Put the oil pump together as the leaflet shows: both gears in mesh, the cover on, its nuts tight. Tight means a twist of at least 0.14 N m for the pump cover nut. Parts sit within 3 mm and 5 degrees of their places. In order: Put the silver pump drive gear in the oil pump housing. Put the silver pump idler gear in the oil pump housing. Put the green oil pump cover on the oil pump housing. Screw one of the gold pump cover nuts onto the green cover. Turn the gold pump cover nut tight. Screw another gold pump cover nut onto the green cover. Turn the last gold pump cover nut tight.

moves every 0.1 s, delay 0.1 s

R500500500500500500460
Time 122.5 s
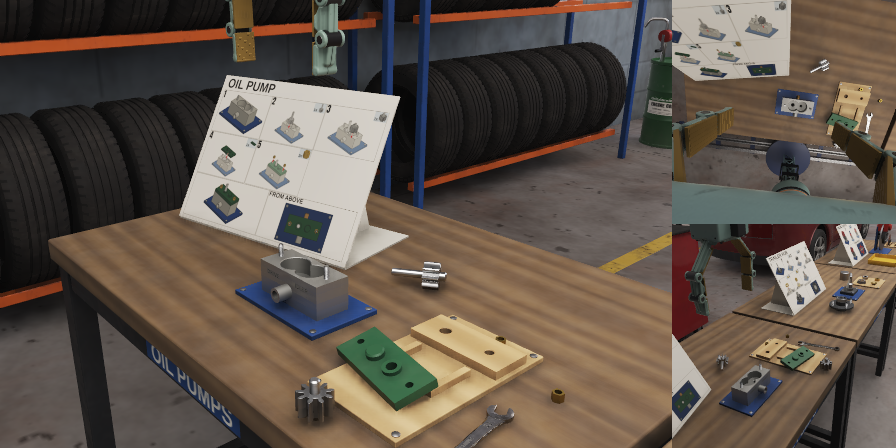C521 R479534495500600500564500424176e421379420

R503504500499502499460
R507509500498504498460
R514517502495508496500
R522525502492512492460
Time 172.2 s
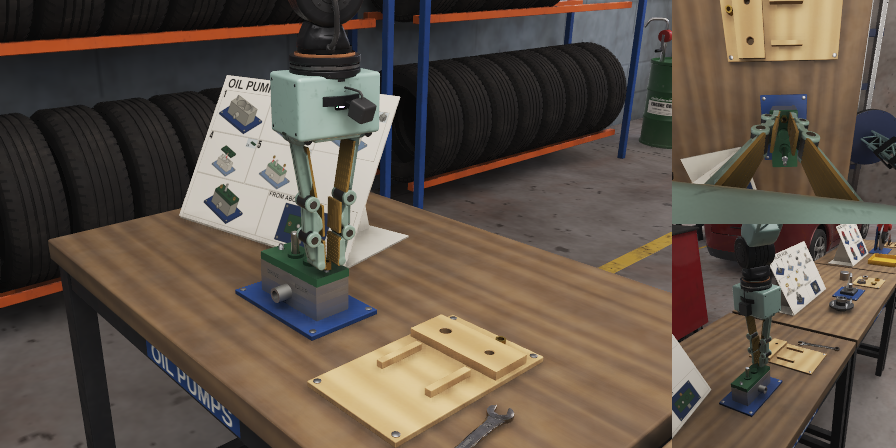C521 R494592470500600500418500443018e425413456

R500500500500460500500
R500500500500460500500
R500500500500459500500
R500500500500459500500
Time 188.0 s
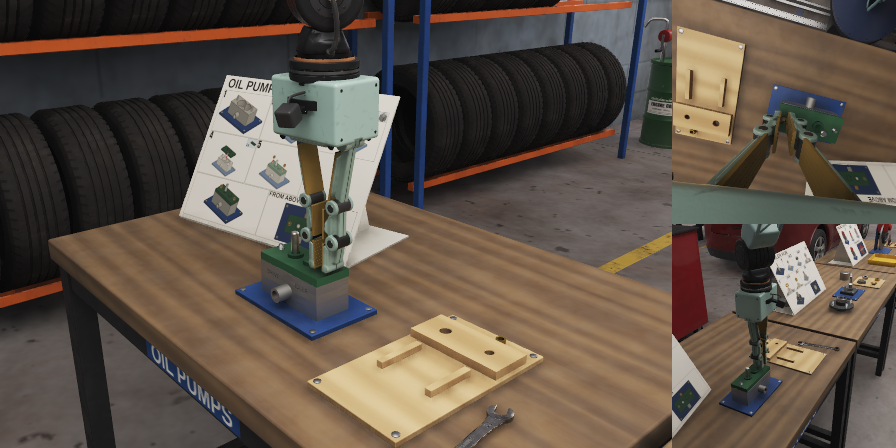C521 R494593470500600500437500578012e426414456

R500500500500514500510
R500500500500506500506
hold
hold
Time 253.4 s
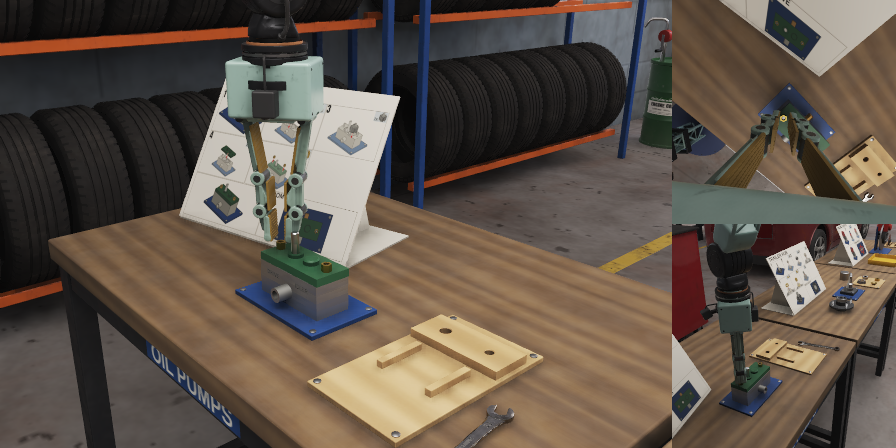C521 R477590491500600500599500487018e416407470

R500500500500458500500
R500500500500459500500
R500500500500459500500
R500501500500459500500
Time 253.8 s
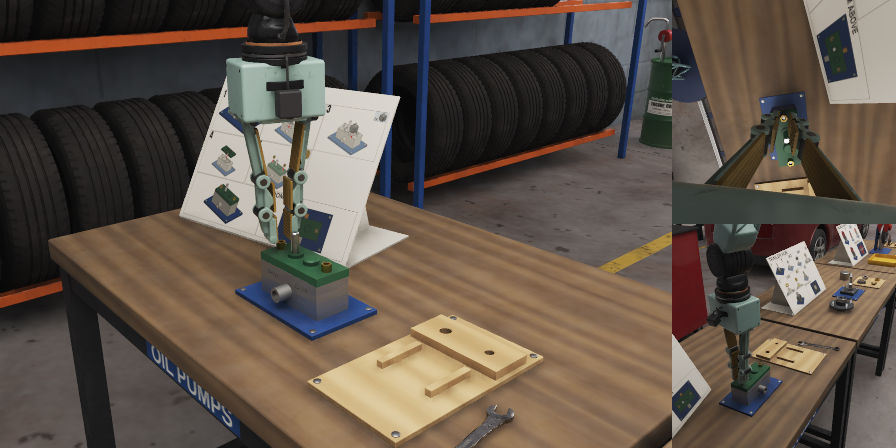C521 R477590491500600500588500547018e416407470

R500504500500466500500
R500506500500477500500
R500506500500487500500
R500505500500494500482
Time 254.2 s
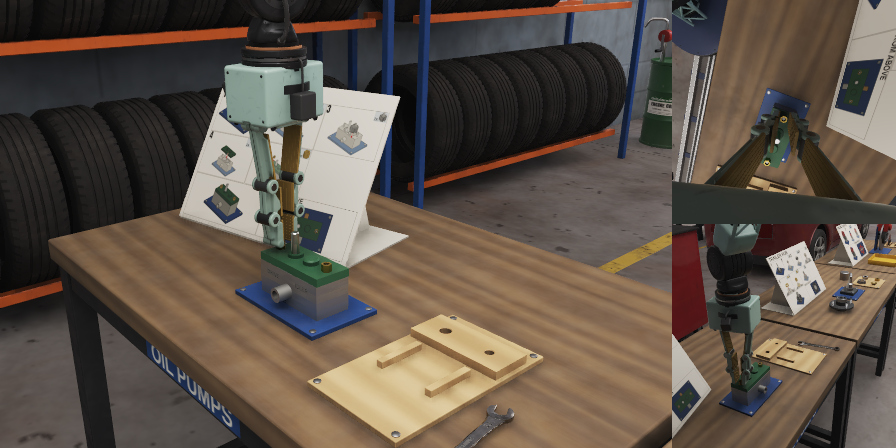C521 R477592491500600500560500580018e417408470

hold
hold
hold
hold
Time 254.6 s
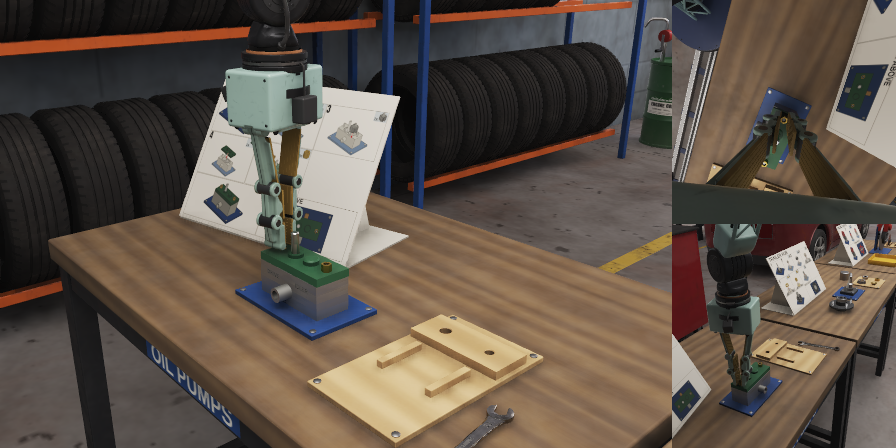C521 R477593491500600500557501582012e417409470

hold
R500500500500516500500
R500500500500532500500
R500500500500539500500
R500500500500539500500
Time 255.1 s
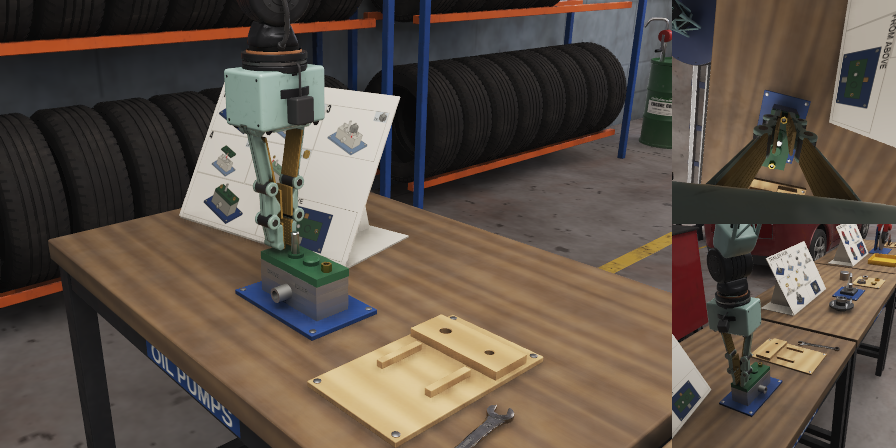C521 R477593491500600500574500567012e417409470

R500500500500540500500
R500500500500540500500
R500500500500540499500
R500500500500540499500
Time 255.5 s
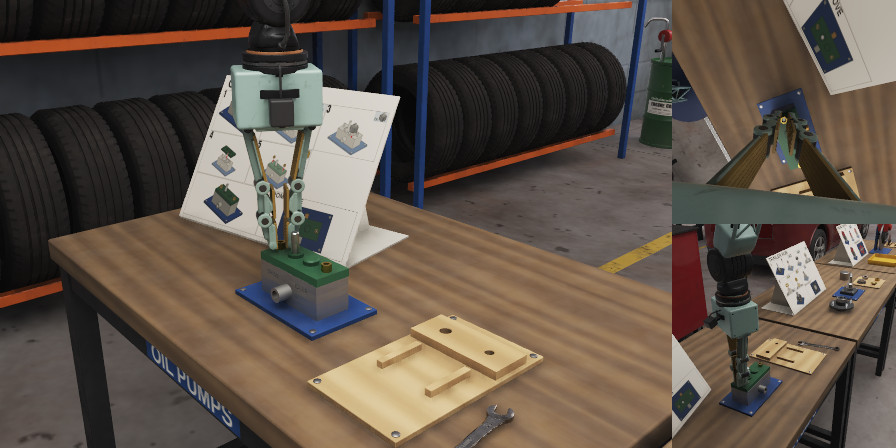C521 R477593491500600500599500514012e418409470

R500500500500541500500
R500500500500541500500
R500500500500540500500
R500500500500540500500
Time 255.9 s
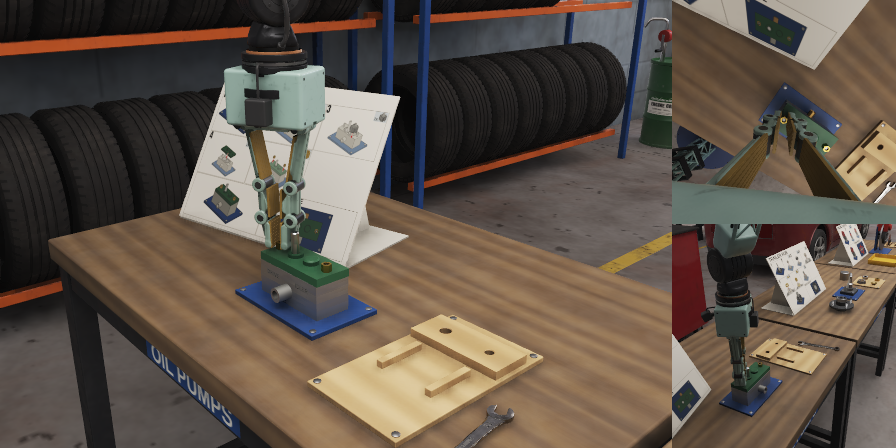C521 R477593491500600499585499448012e417409471

R500500500501540500500
R500500500500540500500
R500500500500541500500
R500500500500541500500
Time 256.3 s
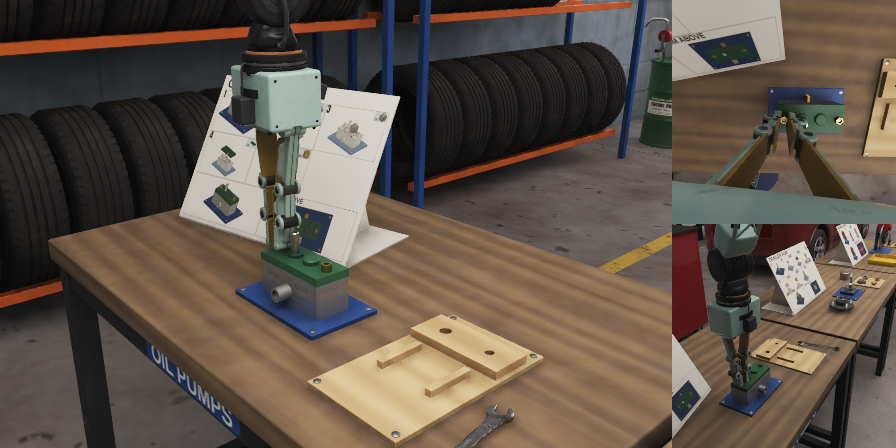C521 R477593491500600500548500412012e418409470

R500500500501540500500
R500500500500540500500
R500500500500541500500
R500500500500541500500
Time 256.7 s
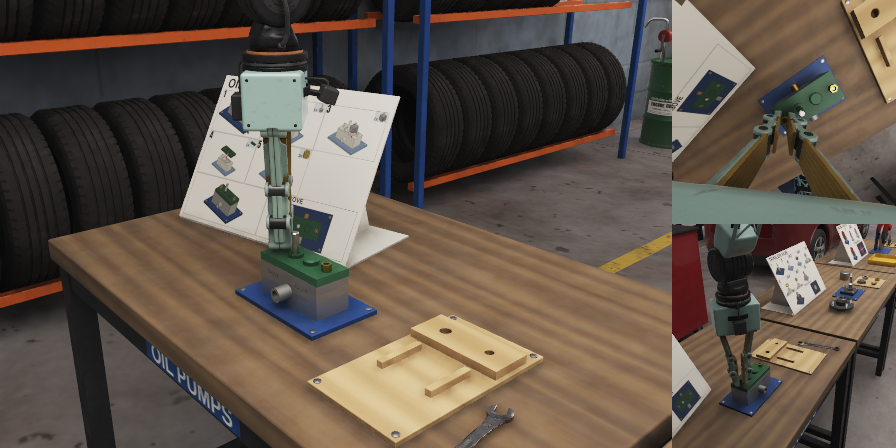C521 R477593491500600499482499402012e418409470

R500500500500540499500
R500500500500540499500
R500500500500540500500
R500500500501540501500
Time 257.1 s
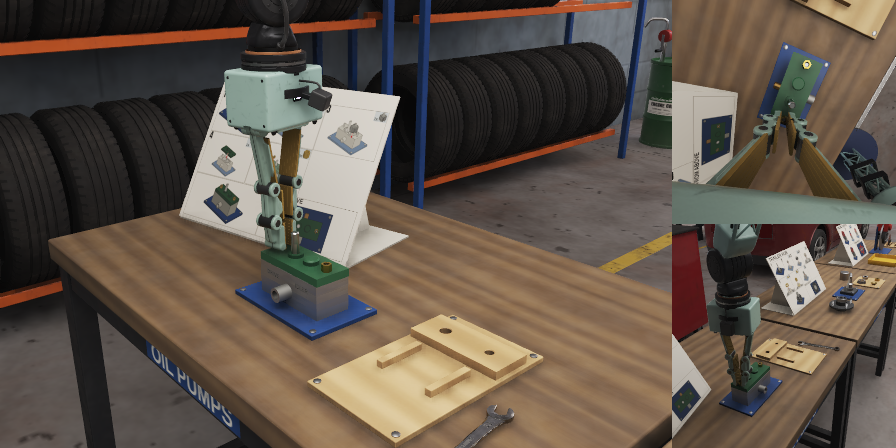C521 R477593491501600499435500424012e417409471

R500500500501540500500
R500500500500541499500
R500500500499540499500
R500500500500539500500
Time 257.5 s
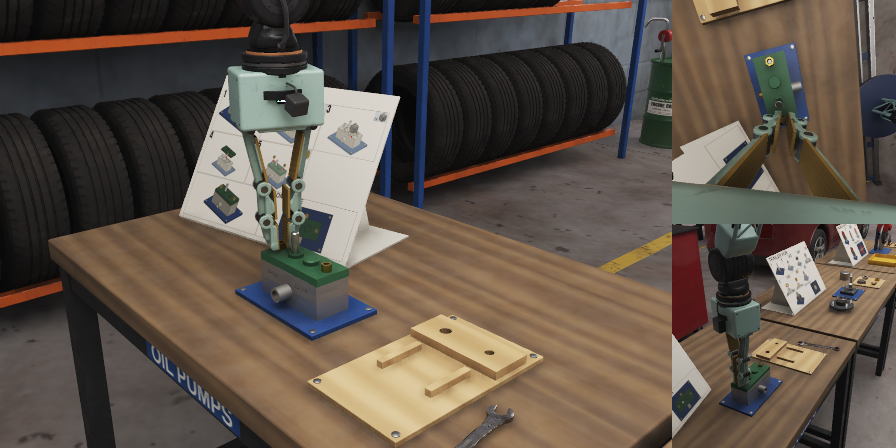C521 R477593491500600500403500475012e418409470

R500500500501538500500
R500500500501534500500
R500500500500529500500
R500500500500523500500
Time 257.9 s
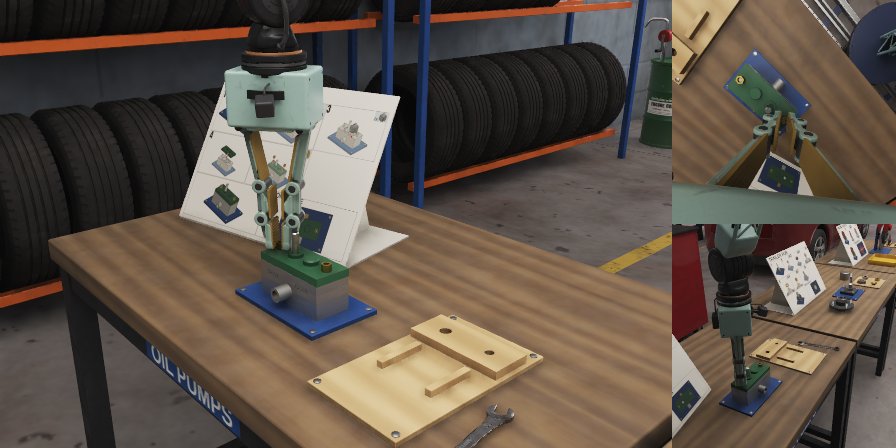C521 R477593491500600500406500535012e418409470

R500500500500519500500
R500500500500516500500
R500500500500513500500
R500500500500508500500
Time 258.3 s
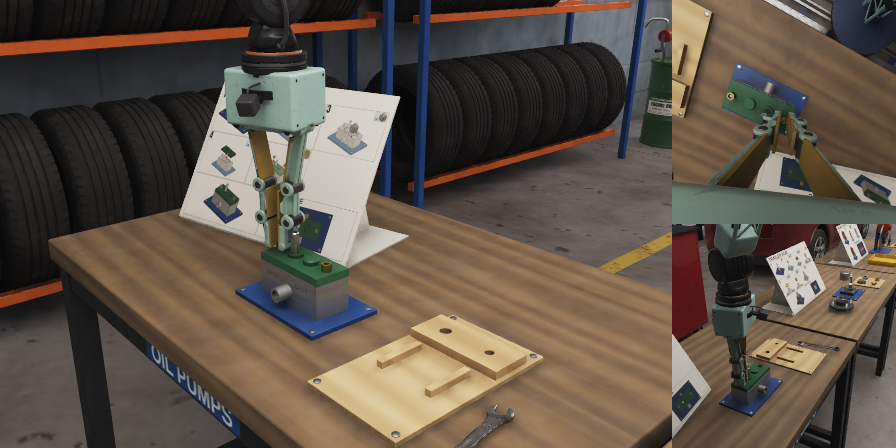C521 R477593491500600500417500556012e418409470

hold
hold
R500500500500501500510
R500500500500501500506
hold
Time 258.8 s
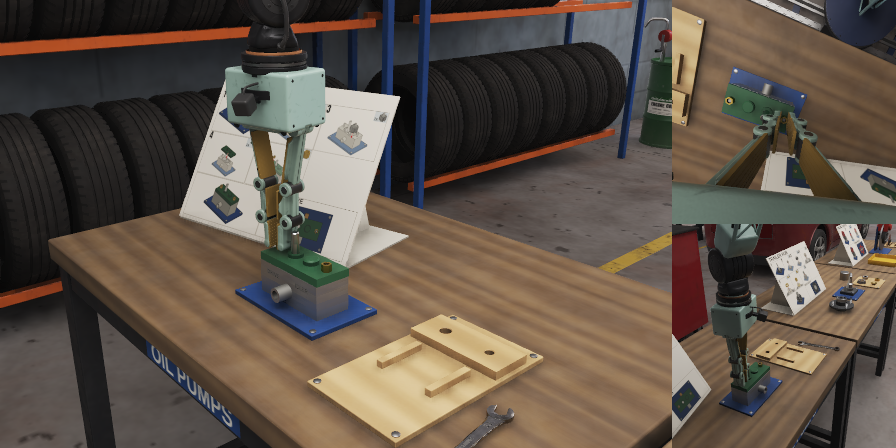C521 R477593491500600500421500561012e418409470

hold
hold
hold
R500494500
R500486500
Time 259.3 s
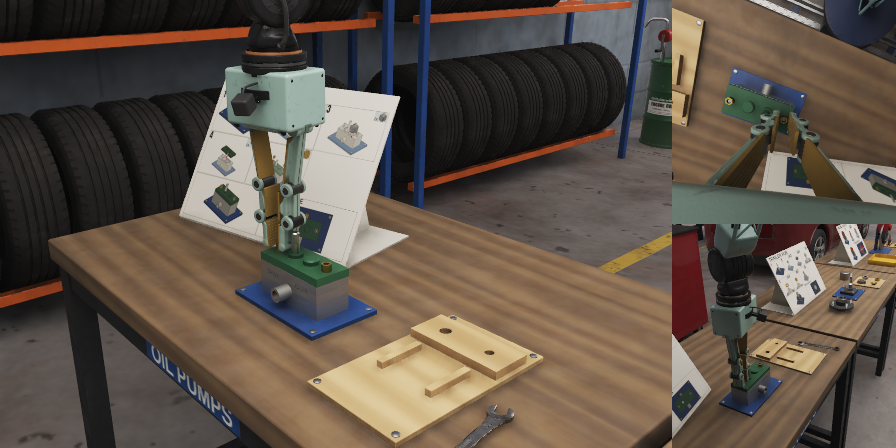C521 R477593491500600500421500562018e418409470

R500473500
R501464500500500500532
R500459500
R500461500
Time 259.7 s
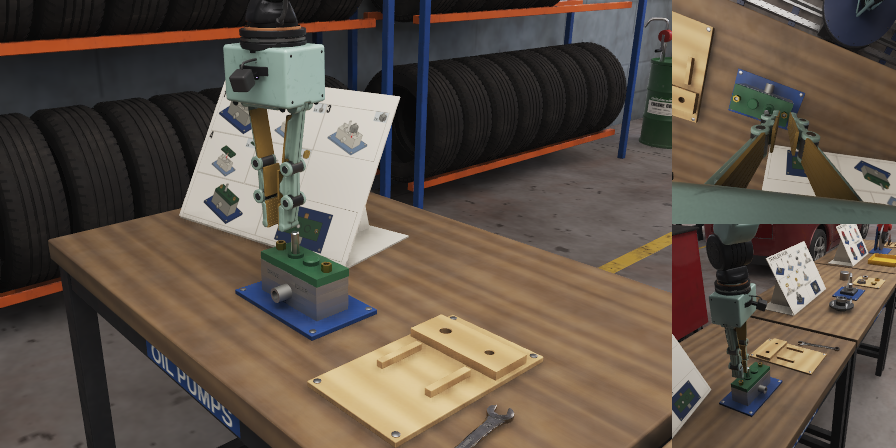C521 R477583491500600500421500562019e412403468

R500468500
R500474500
R500482500
R501489501
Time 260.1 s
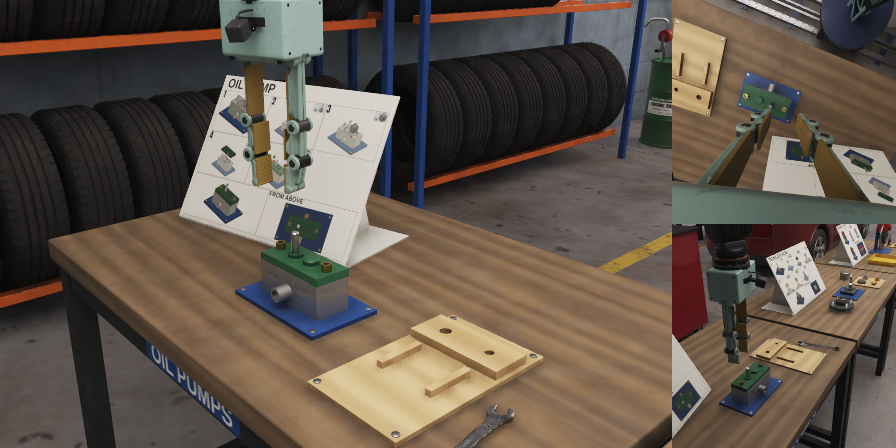C521 R477569491501600500421500562051e403395465

R500496500
hold
hold
hold
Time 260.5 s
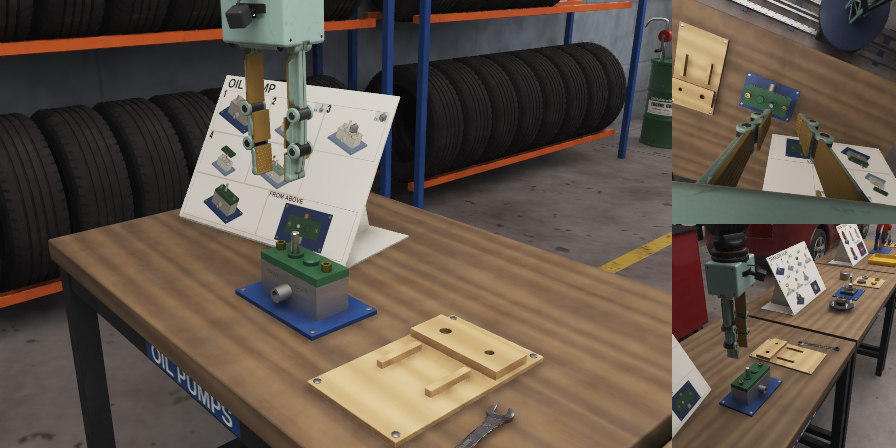C521 R477566491500600500421500562051e402394465

hold
hold
hold
hold
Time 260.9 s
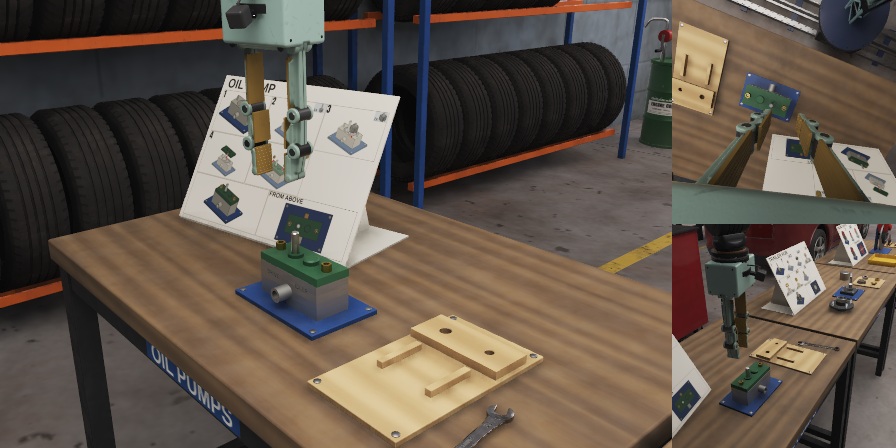C521 R477566491500600500421500562051e402394465

hold
hold
